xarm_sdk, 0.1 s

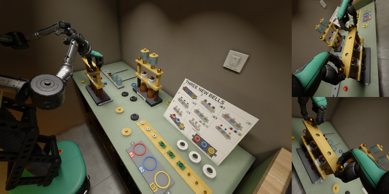R 519 -6 1049, 0 0 -100, 88 47 0, 19, tips 15 30 124, 24 62 125, 6 66 125, -10 41 63, -21 39 57. L 517 225 1051, 0 1 -100, -65 76 1, 19, tips 16 -29 125, 25 -63 126, 6 -63 125, -9 -40 62, -21 -40 56. Base. Camera 305 -808 1443, 48 61 -62, 80 -59 4
right.set_servo_cartesian([519.0, -6.2, 1049.4, -180.0, -0.1, 118.2])
right.set_gripper_position(171)
right.move_thumb(15.2, 29.6, 123.8)
right.move_index(23.7, 61.9, 124.7)
right.move_middle(6.1, 66.1, 125.4)
right.move_ring(-9.8, 40.6, 63.4)
right.move_little(-21.4, 39.5, 57.5)
left.set_servo_cartesian([516.7, 224.6, 1050.8, 179.5, 0.6, -139.6])
left.set_gripper_position(169)
left.move_thumb(15.7, -29.2, 124.6)
left.move_index(24.8, -63.2, 126.4)
left.move_middle(6.3, -63.3, 125.3)
left.move_ring(-9.4, -39.9, 61.5)
left.move_little(-20.6, -39.5, 55.7)
base.move(0.0, 0.0, 0.0)

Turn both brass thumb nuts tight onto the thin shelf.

right.set_servo_cartesian([521.4, -6.2, 1049.7, -180.3, -0.1, 90.5])
right.set_gripper_position(38)
right.move_thumb(15.6, 37.3, 121.5)
right.move_index(22.8, 57.3, 124.1)
right.move_middle(5.9, 57.8, 123.0)
right.move_ring(-9.8, 40.6, 61.6)
right.move_little(-20.3, 39.5, 55.9)
left.set_servo_cartesian([517.4, 224.6, 1050.7, 179.5, 0.5, -166.8])
left.set_gripper_position(39)
left.move_thumb(15.6, -39.1, 122.1)
left.move_index(23.1, -55.7, 123.8)
left.move_middle(6.3, -59.3, 123.8)
left.move_ring(-9.4, -39.9, 60.2)
left.move_little(-20.5, -39.5, 54.9)
base.move(-0.1, -0.1, 0.0)
